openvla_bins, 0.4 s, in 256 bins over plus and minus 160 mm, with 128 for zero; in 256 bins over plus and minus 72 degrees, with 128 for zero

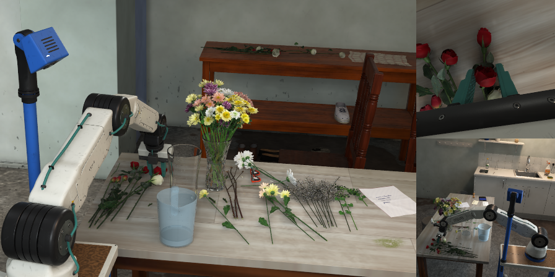R -183 122 2320, 3 77 64, 98 10 -16, 36. Camera 1000, 3 -93 -37

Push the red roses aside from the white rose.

127 127 128 126 127 129 72
